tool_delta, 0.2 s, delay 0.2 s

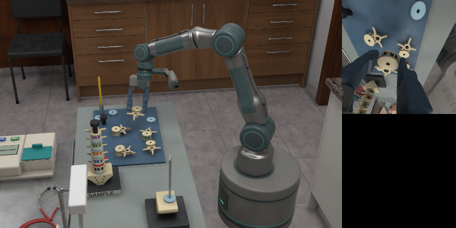R -117 1062 1743, -5 95 -29, 99 1 -15, 49. Base. Camera 2044, 0 53 85, 100 0 0

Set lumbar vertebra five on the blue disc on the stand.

R406533490507500524490 B500500500
